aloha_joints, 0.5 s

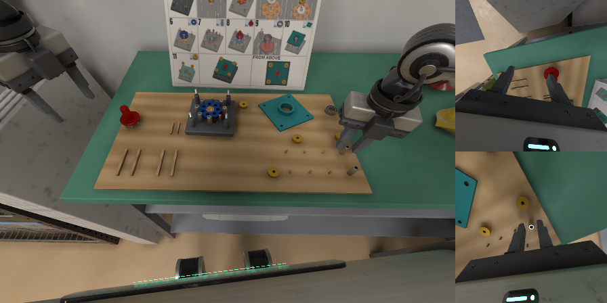R joints 94 79 -101 127 -94 84 -106, 332 -308 43, 0 0 -100, -42 -91 0, 24. L joints 103 58 -97 103 97 -93 103, 438 276 127, 0 1 -100, 85 -53 0, 67. Torso joints 380. Base. Head -6 56. Camera 111 -8 391, 56 -6 -83, -11 -99 0
[1.802, 1.014, -1.695, 1.803, 1.702, -1.617, 1.795, 0.61, 1.634, 1.372, -1.760, 2.222, -1.640, 1.462, -1.852, 0.22, 0.380, 0.000, 0.000, 0.000, -0.106, 0.977]

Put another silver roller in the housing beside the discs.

[1.802, 1.015, -1.695, 1.804, 1.702, -1.617, 1.795, 0.61, 1.656, 1.375, -1.737, 2.227, -1.610, 1.495, -1.852, 0.00, 0.380, 0.000, 0.000, 0.000, -0.107, 0.977]
